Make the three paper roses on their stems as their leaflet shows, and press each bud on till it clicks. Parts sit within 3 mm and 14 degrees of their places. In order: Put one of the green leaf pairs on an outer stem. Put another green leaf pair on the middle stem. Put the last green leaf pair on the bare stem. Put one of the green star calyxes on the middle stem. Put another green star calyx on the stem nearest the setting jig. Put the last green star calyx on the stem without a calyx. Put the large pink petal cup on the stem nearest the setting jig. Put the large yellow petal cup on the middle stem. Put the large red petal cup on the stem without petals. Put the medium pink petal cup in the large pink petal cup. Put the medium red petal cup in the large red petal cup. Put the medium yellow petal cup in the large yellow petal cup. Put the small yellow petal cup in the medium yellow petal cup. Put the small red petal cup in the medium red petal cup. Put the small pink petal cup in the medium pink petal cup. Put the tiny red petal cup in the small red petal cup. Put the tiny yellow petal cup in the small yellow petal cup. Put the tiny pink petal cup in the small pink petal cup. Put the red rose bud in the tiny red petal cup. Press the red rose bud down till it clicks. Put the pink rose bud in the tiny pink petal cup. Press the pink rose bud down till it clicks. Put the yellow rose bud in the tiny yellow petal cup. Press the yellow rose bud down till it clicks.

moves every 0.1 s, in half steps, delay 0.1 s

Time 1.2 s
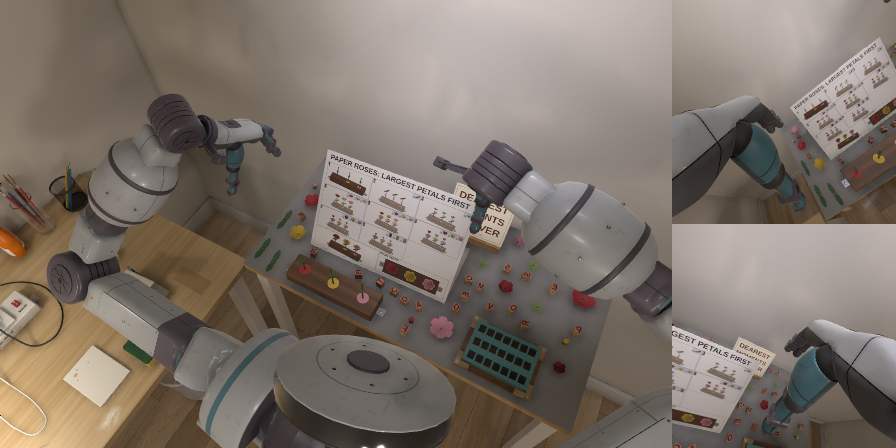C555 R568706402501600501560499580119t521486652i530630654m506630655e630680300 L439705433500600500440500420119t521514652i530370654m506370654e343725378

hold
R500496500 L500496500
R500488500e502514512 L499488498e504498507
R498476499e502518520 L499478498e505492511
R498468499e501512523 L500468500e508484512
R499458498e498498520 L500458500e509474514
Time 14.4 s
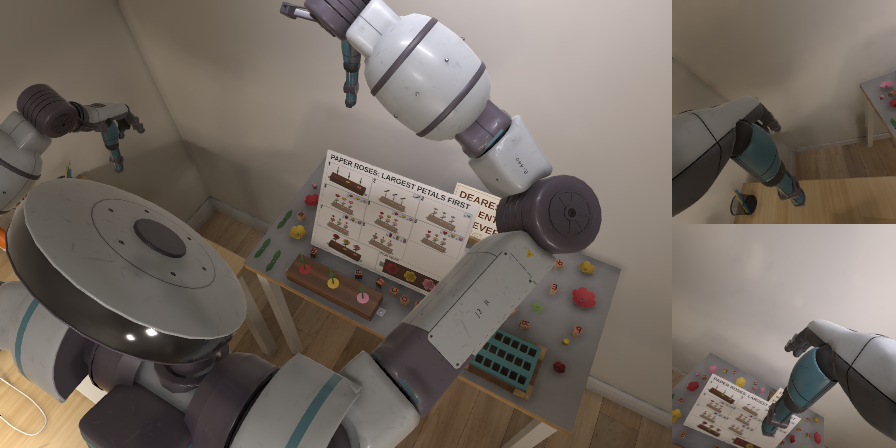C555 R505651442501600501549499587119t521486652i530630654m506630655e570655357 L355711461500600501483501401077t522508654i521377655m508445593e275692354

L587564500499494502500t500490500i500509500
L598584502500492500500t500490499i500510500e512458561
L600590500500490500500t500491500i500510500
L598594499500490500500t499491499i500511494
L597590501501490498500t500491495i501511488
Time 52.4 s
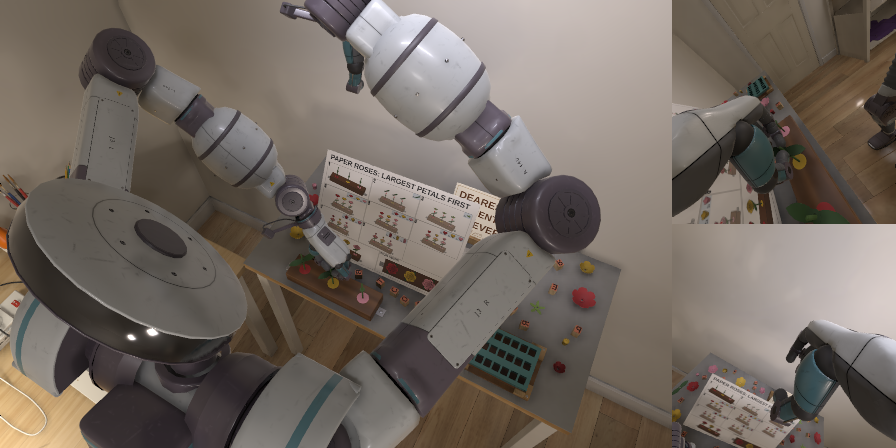C555 R505651442501600501549499587034t523521638i524596640m509554593e570655357 L478777402499600500419499558000t524457633i527430635m509444581e384641444

Le495514503
L500502500
hold
hold
hold
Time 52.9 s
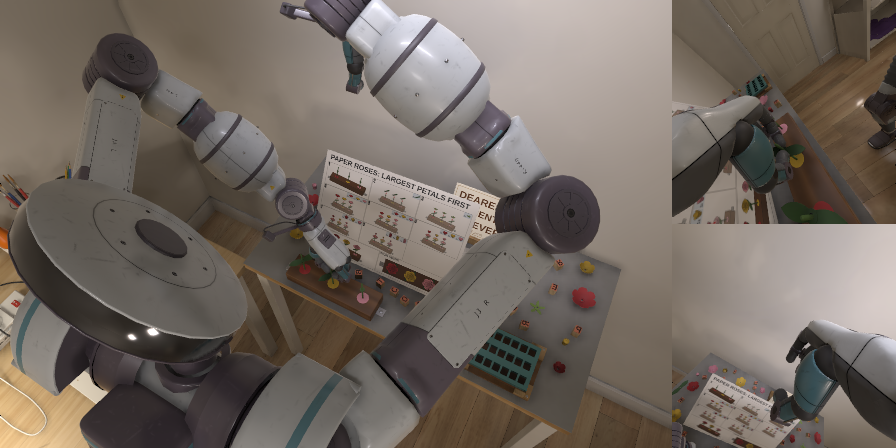C555 R505651442501600501549499587034t523521638i524596640m509554593e570655357 L478779403499600500419499558000t524457633i527430635m509444581e383644444

hold
Lt500498499i500502499
Lt500500499i500501500
Lt500501500i500499500
hold
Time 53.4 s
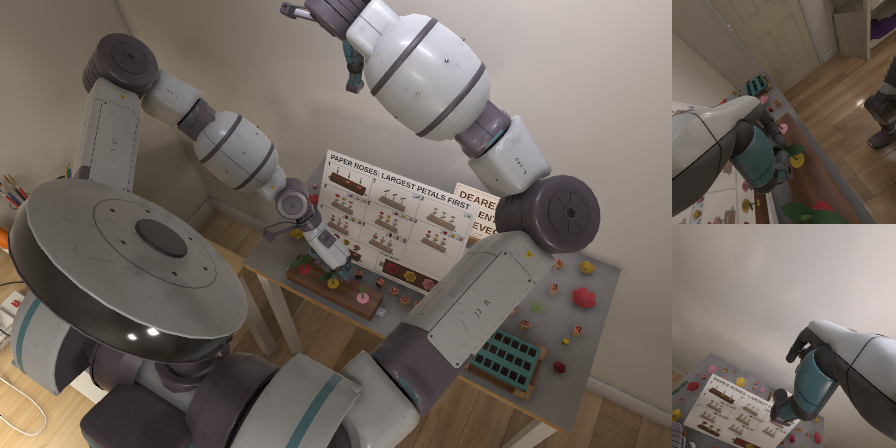C555 R505651442501600501549499587034t523521638i524596640m509554593e570655357 L478779403500600500419499558000t524457633i527430635m509444581e383644444

Lt500502501i500498500
Lt500502500i500498500
Lt500505500i499494500m500501505
Lt500508500i499491500m500501509
Lt500506500m500501509
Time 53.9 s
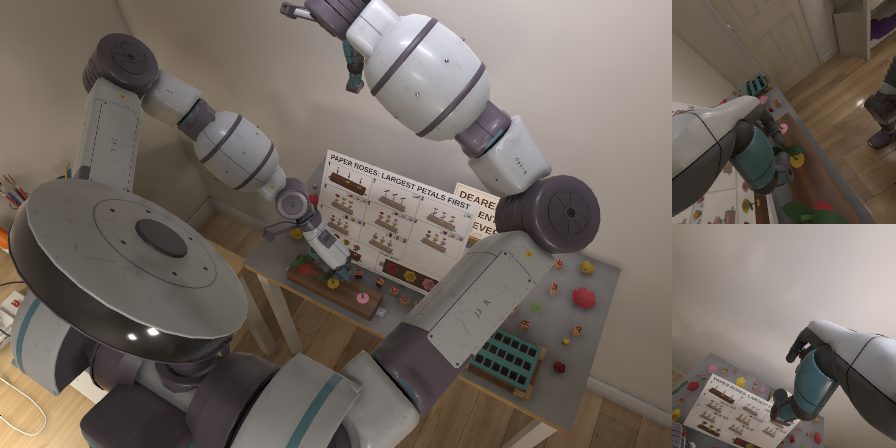C555 R505651442501600501549499587034t523521638i524596640m509554593e570655357 L478779403500600500419499558006t524461633i527425635m509445583e383644444

Lt500503500m500500507
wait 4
Lm500500501
hold
hold
hold
L500494500
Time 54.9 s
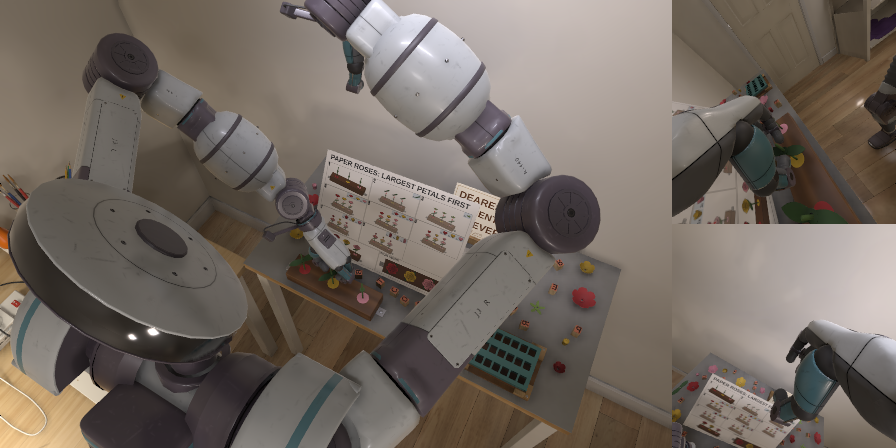C555 R505651442501600501549499587034t523521638i524596640m509554593e570655357 L478779403500600500419499558013t524465633i526419635m509445593e383644444

L500484500
L491468505
L478452515
L453438529500498500500
L431428545500496500500
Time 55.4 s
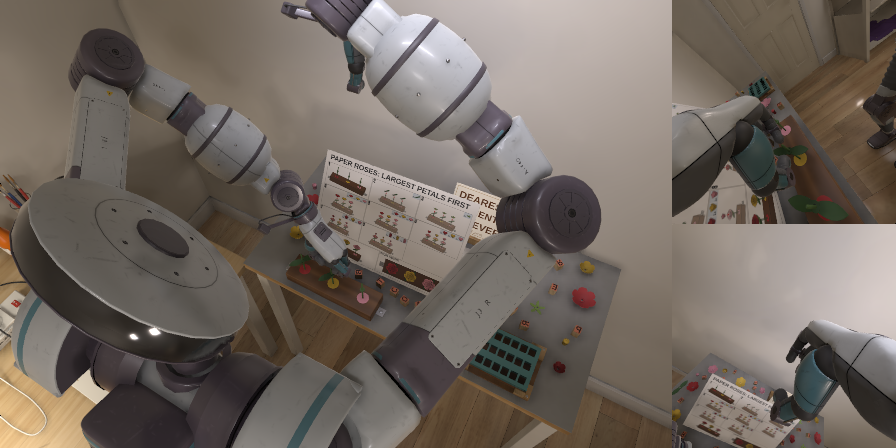C555 R506651442500600501549499587034t523521638i524596640m509554593e570655357 L476771405500600501419499558013t524465633i526419635m509445593e378640443

L415426555499494502500
L407428559499494502500e348498453
L406432560499492502500
L407434562499492502500
L407438562499492502500
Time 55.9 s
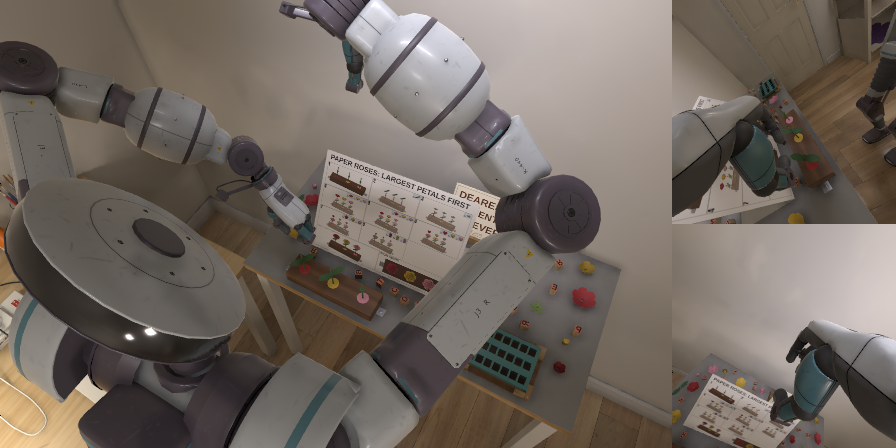C555 R505651442501600501549499587034t523521638i524596640m509554593e570655357 L453753419500600501415500553013t524465633i526419635m509445593e342637432

L406438563499492502500e381524431
L403436563500494503500e393530429
L402438562499494504500e406534432
L407440562499494504500e418538437
L413446558500494503500
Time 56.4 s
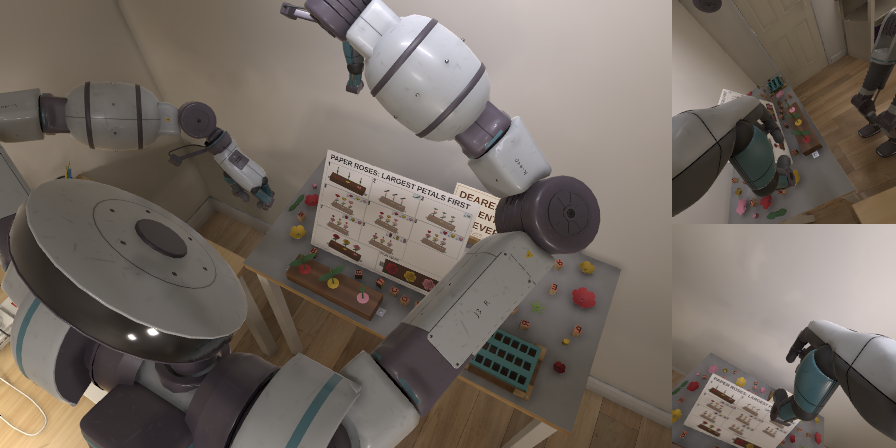C555 R505651442500600501549499587034t523521638i524596640m509554593e570656357 L429736435501600500412500548013t524465633i526419635m509445593e311644414

L427462549
L448476536
L471490523499498504500
hold
L498500503
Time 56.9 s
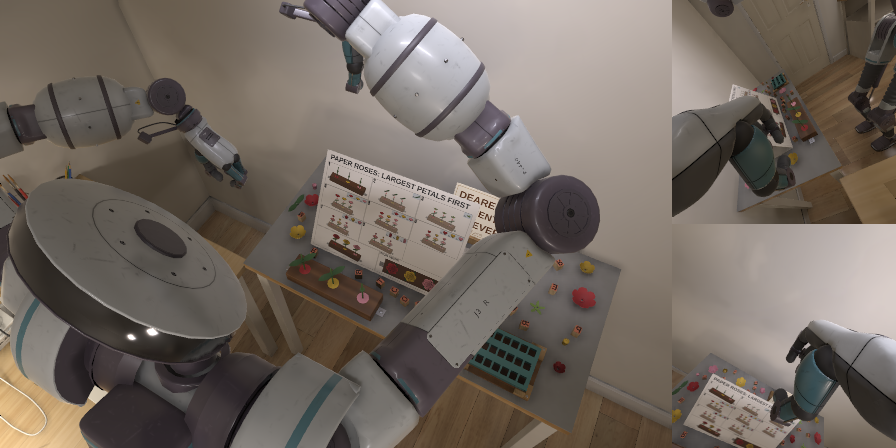C555 R505651442501600501549499587034t523521638i524596640m509554593e570655357 L415729444500600500411500546013t524465633i526419635m509445593e299653404

hold
L500500500500500500500
hold
L502500501500500497500
L506498499501502496500
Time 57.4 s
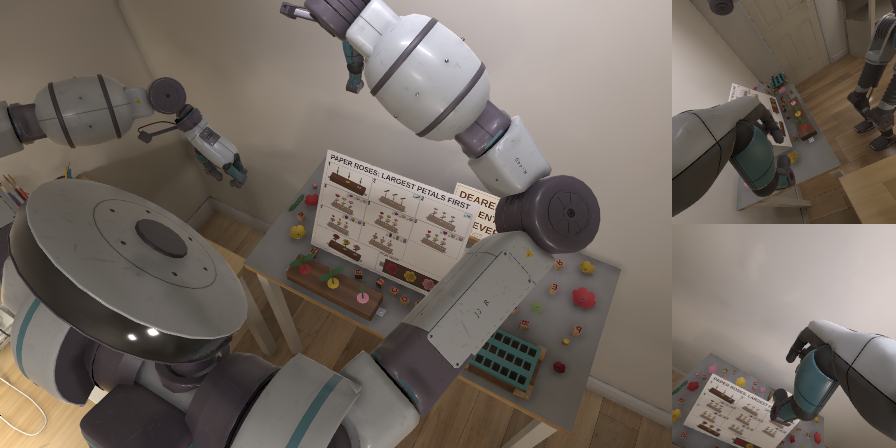C555 R505651442501600501549499587034t523521638i524596640m509554593e570655357 L415729444500600500411500545013t524465633i526419635m509445593e299653404

L508496499502502491500
L514494498503502487500
L517492498502502484500e495504493
L521490499505504481500e497500495
L526486503506504477500e493506492
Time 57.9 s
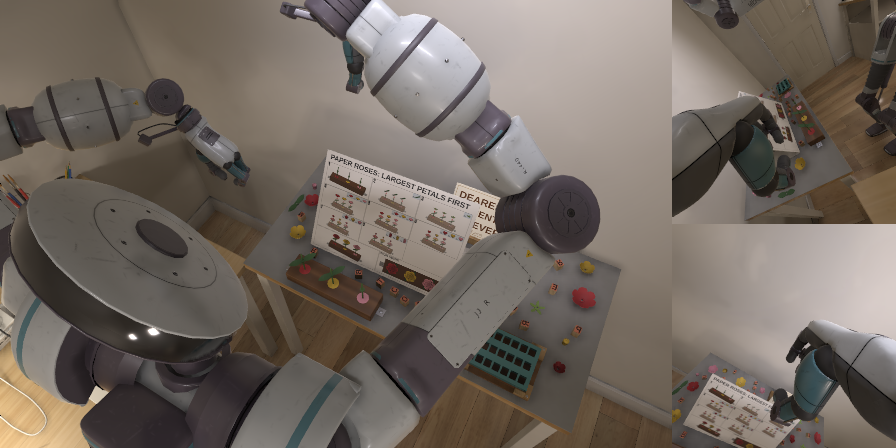C555 R505651442501600501549499587034t523521638i524596640m509554593e570655357 L419728444510600502412508547013t524465633i526419635m509445593e298654403

L529484502508502473500e489516488
L530482504508502471500e486524489
L533474506511500468500e487522484
L534474509513498464500e487524484
L536470513516496464500e485530483
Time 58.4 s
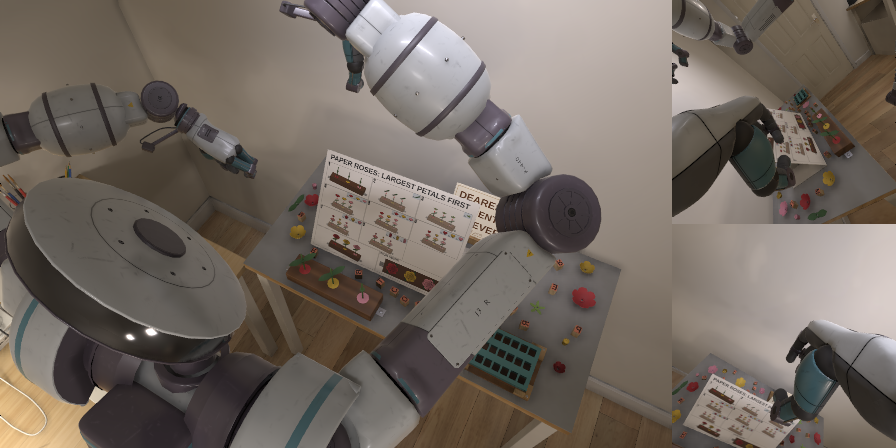C555 R505651442501600501549499587034t523521638i524596640m509554593e570655357 L428722445534594509417525550013t524465633i526419635m509445593e296657400

L535466520517494463500e485532483
L533462526520492462500e485532483
L531460532523488462500e484538485
L527458540524482463500e484540485
L522456546524478463500
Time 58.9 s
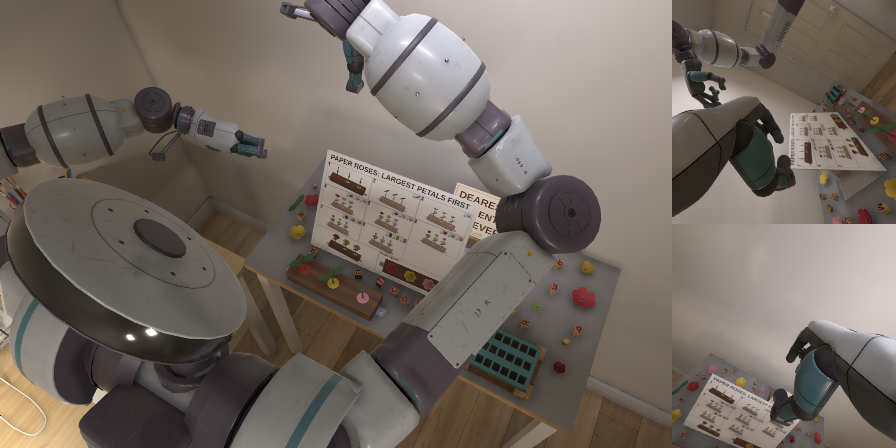C555 R505651442501600501549499587034t523521638i524596640m509554593e570655357 L438712452560575527425542551013t524465633i526419635m509445593e292664396

L515454555525474466500
L504456565525468469500e488546483
L496458576524460473500e491554480
L484462584523454478500
L470466592521450483500
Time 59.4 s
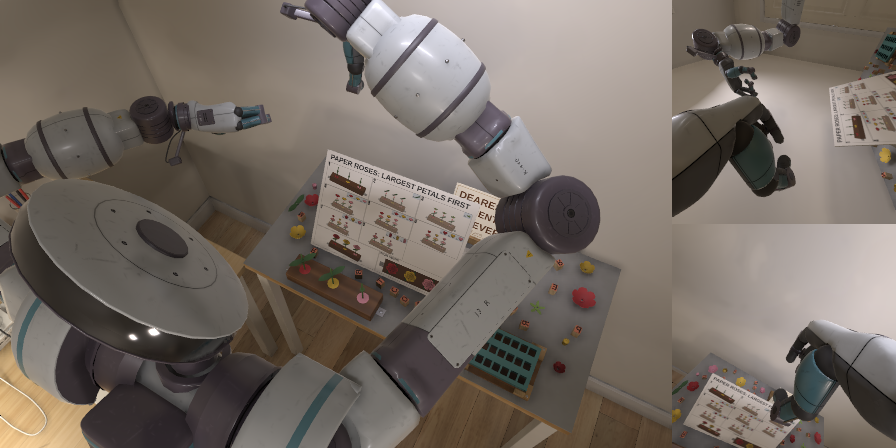C555 R505651442500600500549499587034t523521638i524596640m509554593e570656357 L440700470564550558424552539013t524465633i526419635m509445593e289674393

L459478593516448493500
L450492588510448500500e500558490
L446506580503448505500e505560494
L444526570496450512500e510566498
L443544559489456520500e516568502
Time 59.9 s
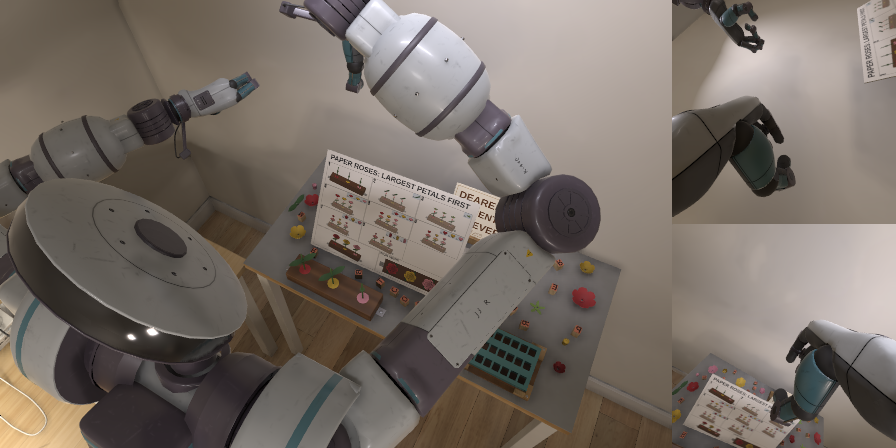C555 R505651442501600501549499587034t523521638i524596640m509554593e570655357 L427696494533542585414551508013t524465633i526419635m509445593e289687390

L447554544483464525500e521564506
L453570529475470528500e524558512
L462582516469480532500e527554517
L472582503464488532500e528544522
L482584493461496530500e530534527
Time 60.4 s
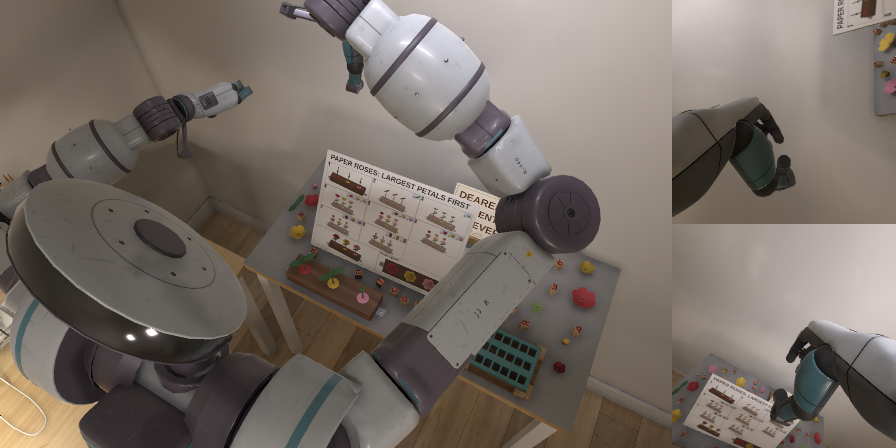C555 R505651442501600501549499587034t523521638i524596640m509554593e570655357 L413714503500561579407528478013t524465633i526419635m509445593e294702392

L490576484459504529500e532528528
L495570478460512527500e532524528
L502562468460518524500e533522529
L509556463461520520500e533518532
L514544460461524517500e533514532
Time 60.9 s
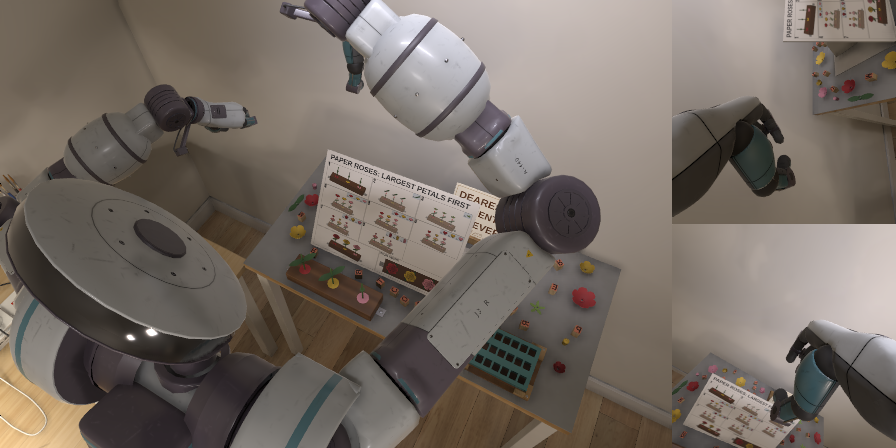C555 R505651442501600500549499587034t523521638i524596640m509554593e570655357 L410733496487583555402497482013t524465633i526419635m509445593e302709399

L515536456462528516500e533512532
L516524454466532514500e533510532
L516518454468534511500e533508532
L518508455468536508500e532506531
L518500455471536505500e533504529
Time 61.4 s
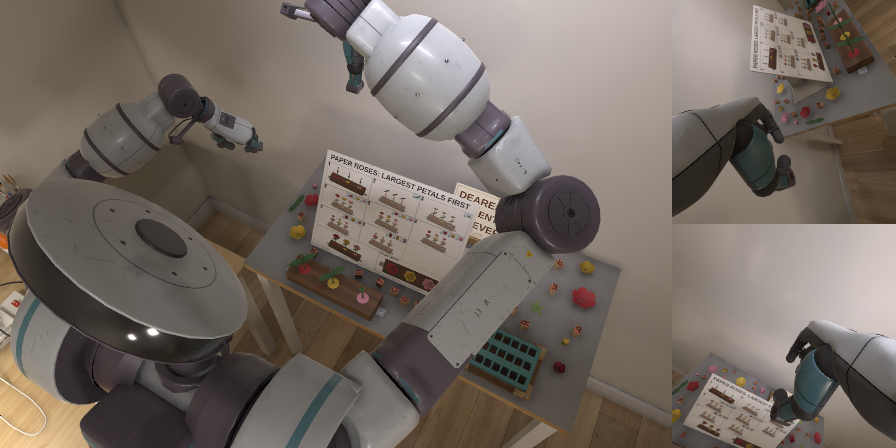C555 R505651442501600500549499587034t523521638i524596640m509554593e570655357 L414741483488594532402484512013t524465633i526419635m509445593e309712406

L517496457473536504500e532502528
L514492460478534502500e530500527
L513488464479534501500e528500525
L511486468480532499500e527498524
L510482472481528498500e525496523
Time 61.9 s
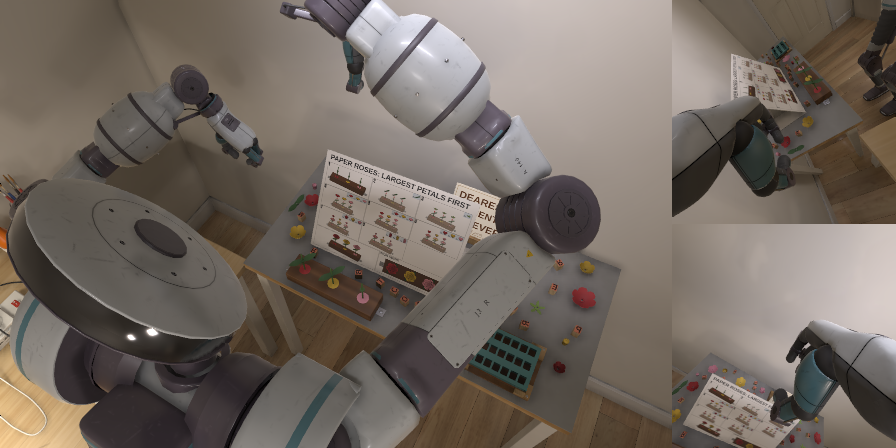C555 R505651442501600501549499587034t523521638i524596640m509554593e570655357 L418740472494599515412488545013t524465633i526419635m509445593e317712413

L510482475484526498500e522496520
L507484478487524497500e519496518
L504484483488522498500e517496514
L504486485491518498500e516498512
L502488488491514498500e512498510
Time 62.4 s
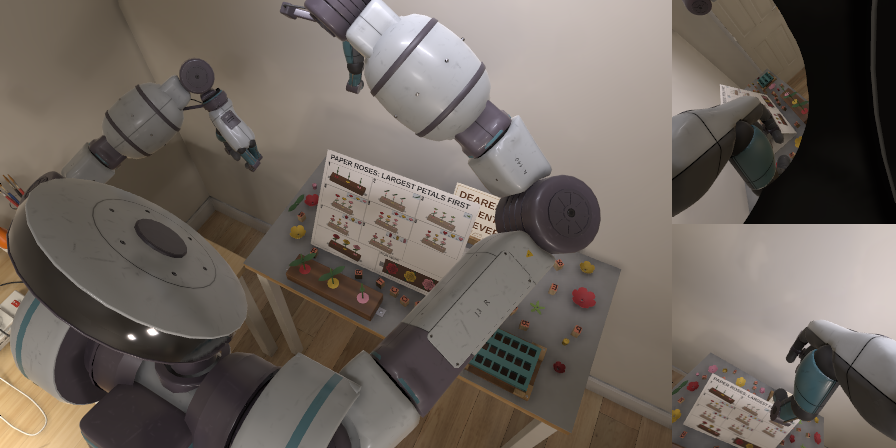C555 R505651442501600501549499587034t523521638i524596640m509554593e570655357 L420735465498600504424496565013t524465633i526419635m509445593e322711417

L502494491493512499500e509500507
L502492494496508499500
hold
hold
L500498500500500500500
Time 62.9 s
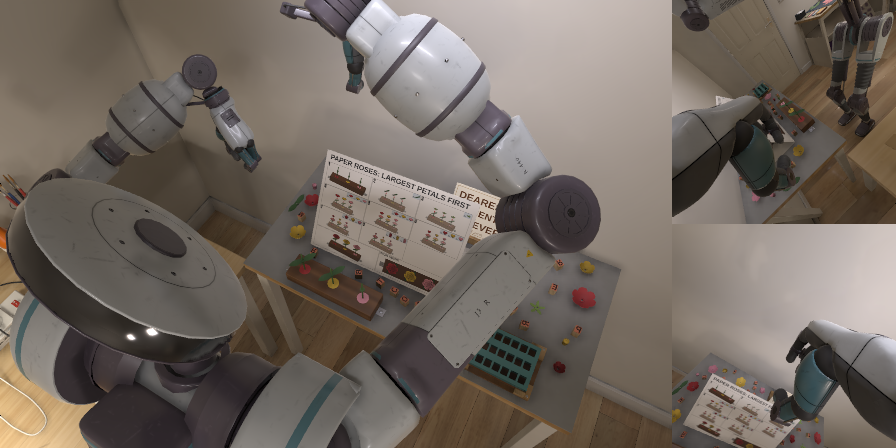C555 R505651442501600500549499587034t523521638i524596640m509554593e570655357 L421734463500600500429500570013t524465633i526419635m509445593e324710419

hold
hold
Rt501502496i501498497 L509504505t500498500i500501500
Rt501505495i501495495 L520514511500502500500t500498499i500502499m500500499
L532544518500504500500t500499500i500501500m499500500
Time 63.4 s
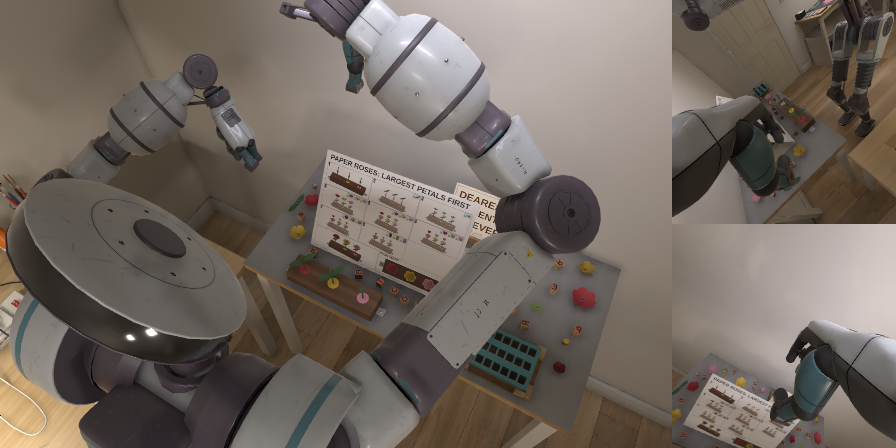C555 R505651442501600501549499587032t524522636i524594638m509554593e570655357 L422734464500600500429500571012t524464633i526419635m509445593e324711419

Rt500503498i500496498 L541574525500504500500i500501500
Ri500497499 L549600529500506500500t500498499i500503499m500500497
Rt500501500 L552608528500508500500t500497499m500501496
Rt500498501 L552612528500508500500t500500501i500499500m500500501
Rt500502500 L550612527502508501500t500501501e559540509
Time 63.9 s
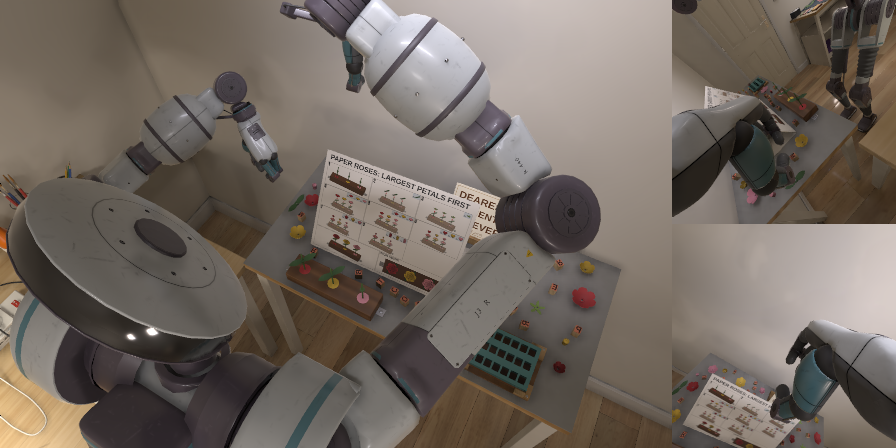C555 R505651442501600501549499587025t524526634i525589635m509554593e570655357 L433756470500600499433501574007t524462632i526423634m508446590e337720422

L548614526503508500500e559536509
L548612526503508500500
L542602524503506500500
L535586517503506500500
L521562512
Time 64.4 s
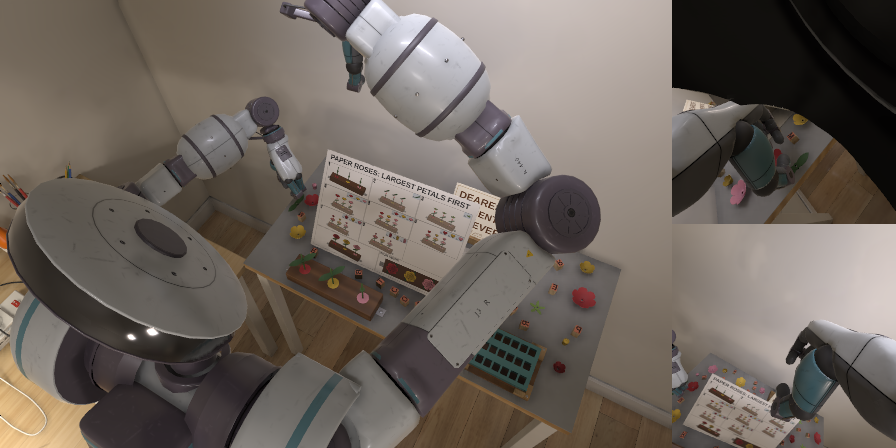C555 R505651442501600501549499587023t524528633i525589635m509554593e570655357 L445783477500600499438501579010t524463633i526420635m508446593e353731424

L511540506
L503522502
L500514500
hold
hold
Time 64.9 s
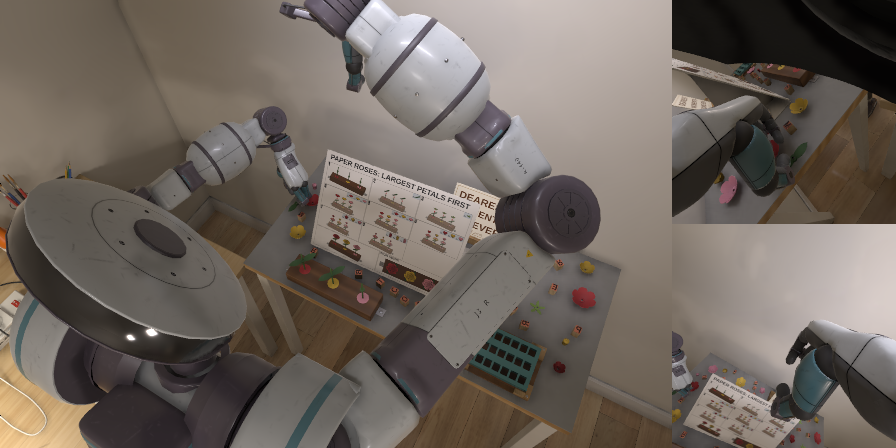C555 R505651442501600501549499587023t524528633i525589635m509554593e570655357 L447792478500600500439500579010t524463633i526420635m508446593e358734424

hold
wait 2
Le494486508
Le486466517
L502500501e483452522
L500500500e483448525
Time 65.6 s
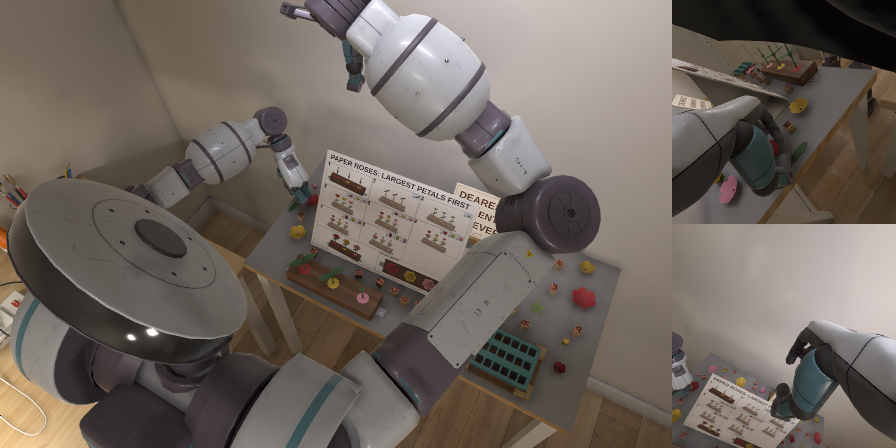C555 R505651442501600501549499587023t524528633i525589635m509554593e570655357 L447792478500600500439500579010t524463633i526420635m508446593e357731426

L500500500500500500500e484450523
Le487450523
L500498500e491450521
Le492448519
Le497450520
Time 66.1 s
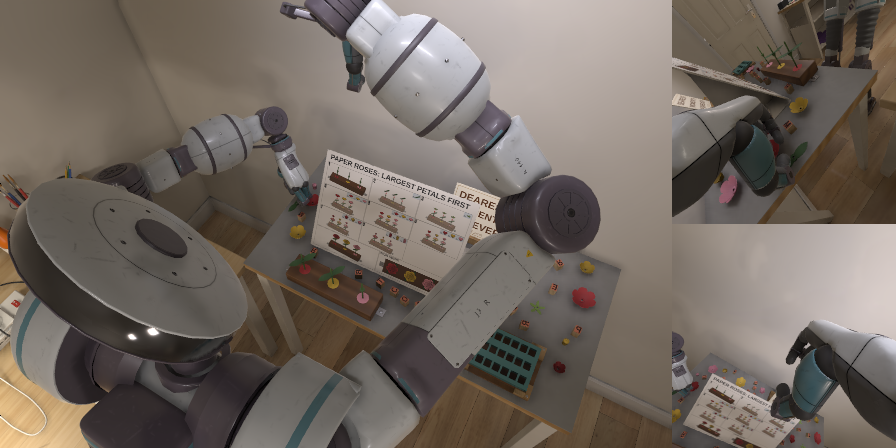C555 R505651442501600501549499587023t524528633i525589635m509554593e570655357 L447792478499600500439499579010t524463633i526420635m508446593e353718431

Le498450519
L500500500e501452518
Le503452518
Le506452518
Le507452516
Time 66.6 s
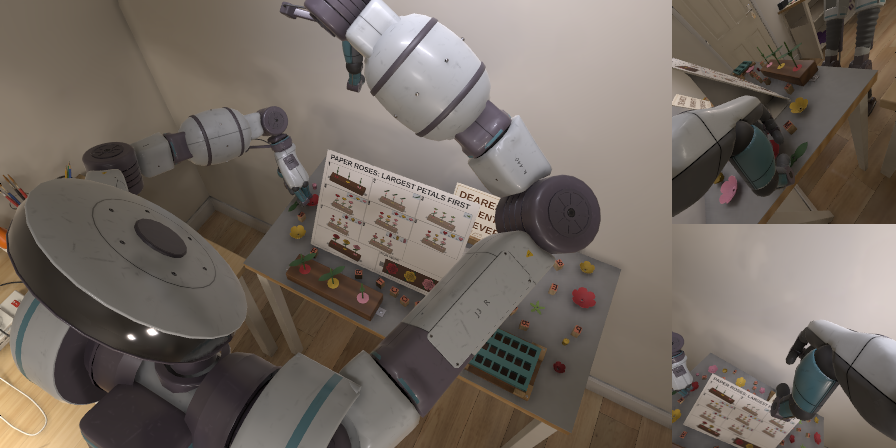C555 R505651442501600501549499587023t524528633i525589635m509554593e570655357 L447792478499600500439500579010t524463633i526420635m508446593e353705436

Le510452516
Le510454516
Le513454516
hold
hold
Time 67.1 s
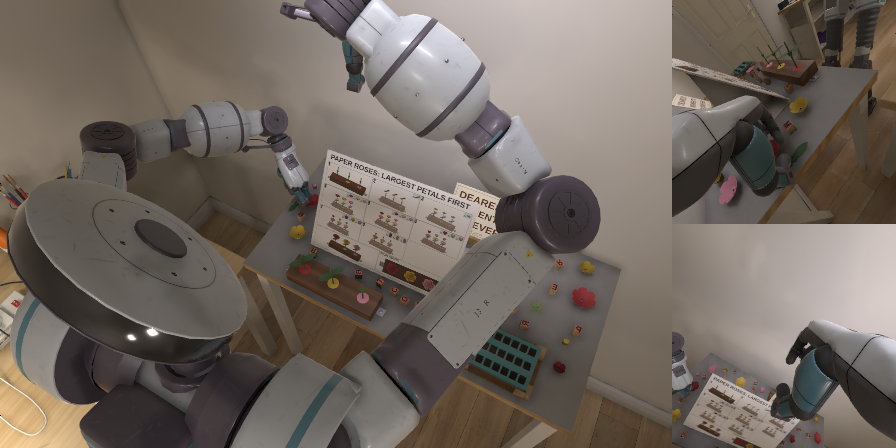C555 R505651442501600500549499587023t524528633i525589635m509554593e570655357 L447792478500600500439500579010t524463633i526420635m508446593e355693440

L498502499
hold
hold
L496508502
L493516502500500503500e504500501
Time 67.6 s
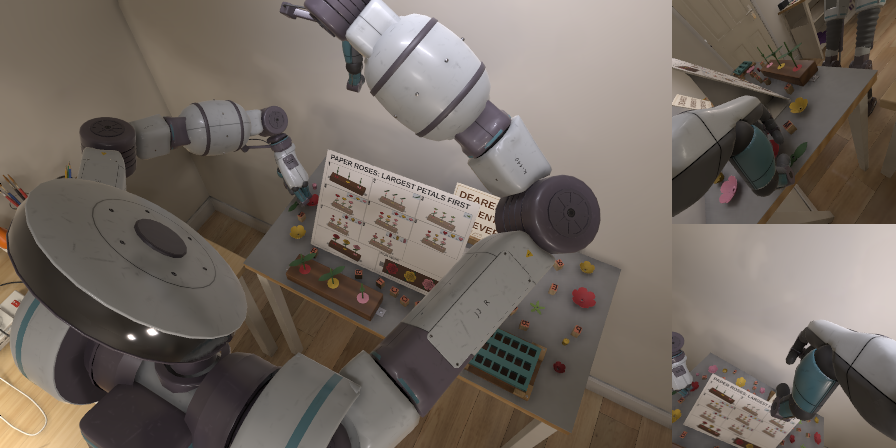C555 R505651442501600501549499587023t524528633i525589635m509554593e570655357 L447792478500600500439500579010t524463633i526420635m508446593e356692440

L494524501e507504501
L499524502e507506501
L500526500
L500524500
L502518501
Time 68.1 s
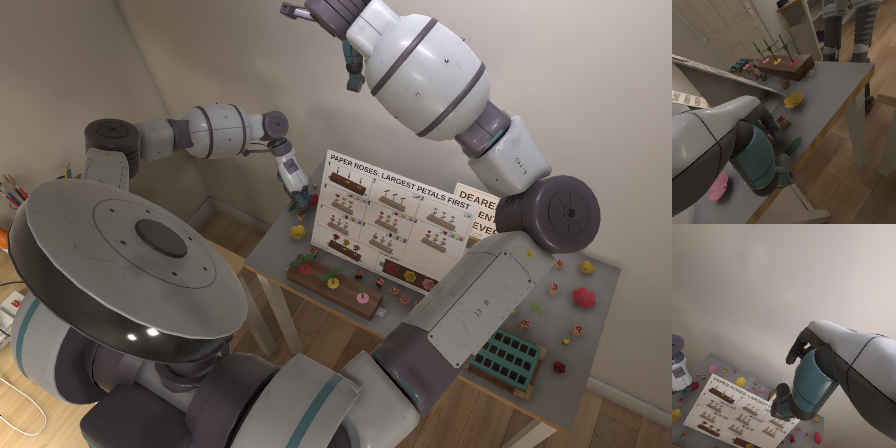C555 R505651442501600500549499587023t524528633i525589635m509554593e570655357 L446797478499600500439499579010t524463633i526420635m508446593e358694441

L500516500
hold
hold
Li500500501
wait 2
Lt500496500i500503500
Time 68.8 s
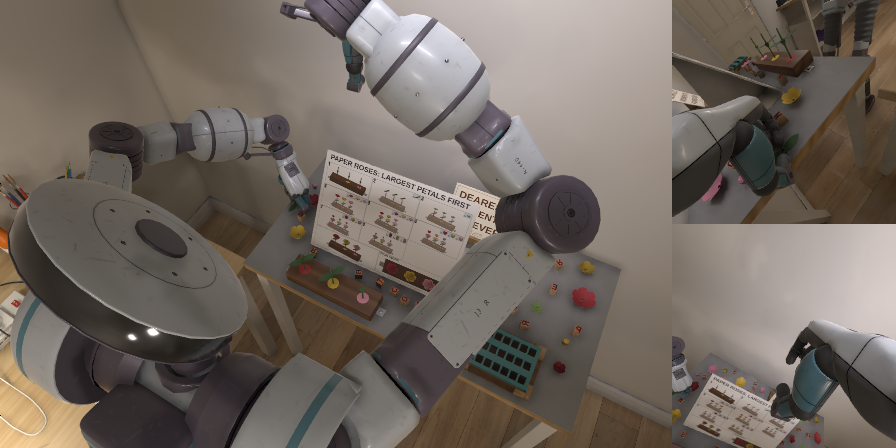C555 R505651442501600501549499587023t524528633i525589635m509554593e570655357 L446800478499600500439499579010t524463633i526420635m508446593e358695441

Lt500495500i500505500
hold
Lt500497500i501505501
Lt500498500i501504501
Lt500498500i501505501
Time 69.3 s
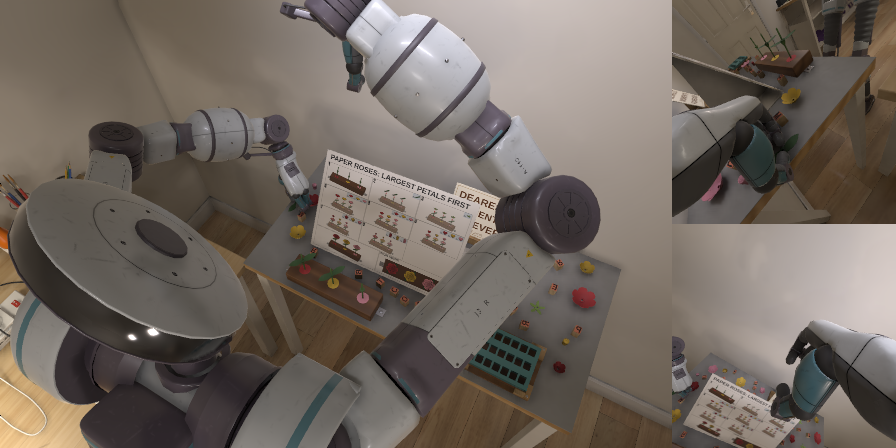C555 R505651442501600501549499587023t524528633i525589635m509554593e570655357 L446800478499600500439499579002t524458634i527426635m508446593e358696441

Lt500497500i500505500
Lt500496500i500505500
Lt500500499i500501499
Lt500498498i500503498m500500498
Lt501497497m500501496
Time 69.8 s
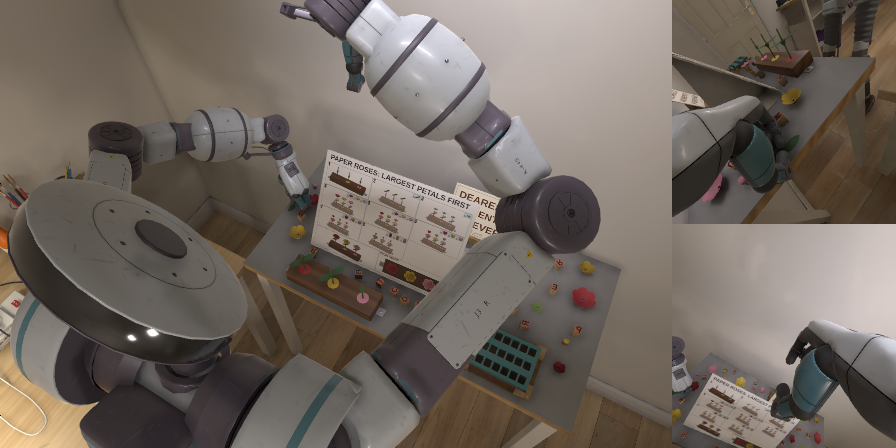C555 R505651441501600501549499587023t524528633i525589635m509554593e570655357 L446800478499600500439499579000t524457634i527430636m508445593e358695441

Lt501496498i501504498
Lm500500496
Lm500500496
Lm500500496
Lm500500496
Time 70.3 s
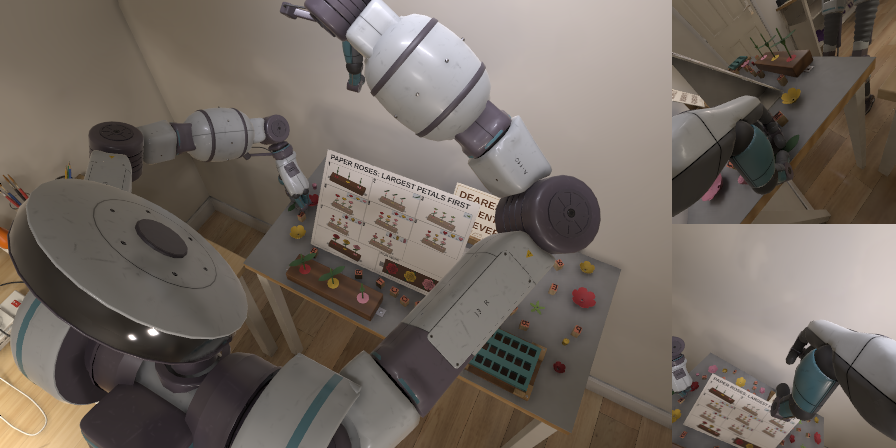C555 R505651442501600501549499587023t524528633i525589635m509554593e570655357 L446800478499600500439499579000t524457633i528430635m508446587e358695441

hold
R503496500t500502500i500497500e502488494 L500498500m501500497
R510486498500498500500t501504499i501495499m500500499e510478485 L500490500m500499497
R529496493500494500500t500501500i500499500m499500500e528472461 L497474498
R554532487500490500500t500502499i500497499m500500499e551494436 L493458489500502500500
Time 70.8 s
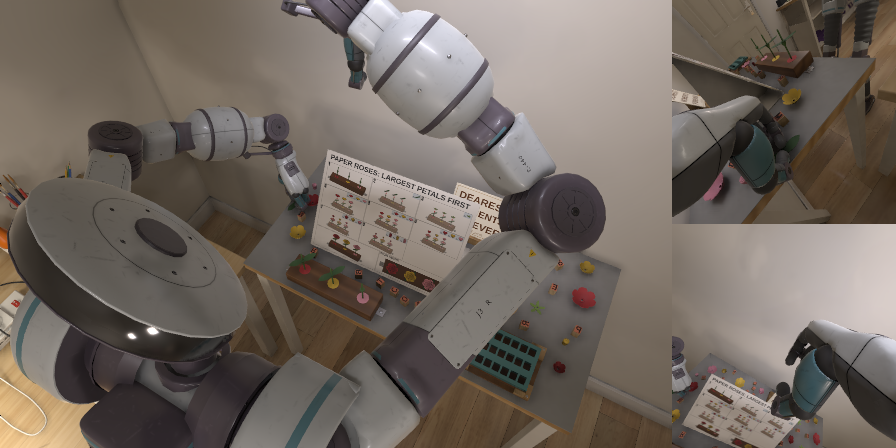C555 R506649442501600501548499588019t524530633i525585634m509554592e571653356 L446799479499600500439499579000t524457633i528430635m509445581e358695441

R576564482502486501500t500508498i501492498m500500497e564532423 L489444466500504500500
R589584479500482503500t500499500i500500501m500500501e568564418 L486440428500508500500
R592598478500480503500t500498501e565580416 L487450395500510500500
R585596481502476501500m500500502e557578413 L504454380498512499500
R580592480500474500500i500502500e550572409 L531456378498516499500
